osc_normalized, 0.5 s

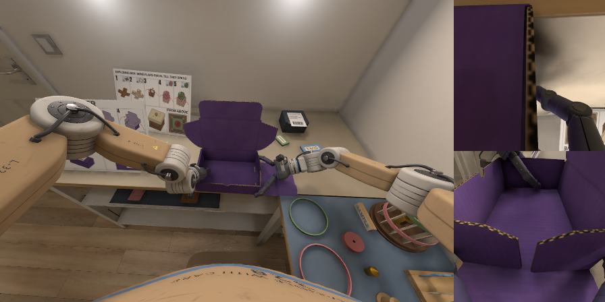R 443 -109 821, 4 91 -40, 100 -5 0, 126, tips 0 -94 133, 0 94 134. L 471 113 819, 68 -5 -73, 6 100 -2, 6, tips 0 11 145, 0 -12 145. Base. Head 0 49. Camera 97 -2 1364, 66 0 -75, 0 -100 0

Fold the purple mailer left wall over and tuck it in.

[0.002, 0.000, -0.001, 0.000, 0.000, 0.000, -1.00, 0.000, 0.027, 0.016, 0.000, -0.043, 0.026, -0.003, 0.004, 0.051, 0.000, 0.000, 0.000, 1.00, 0.000, -0.017, -0.003, 0.000, 0.020, -0.006, 0.000, 0.000, 0.000, 0.000, 0.000]
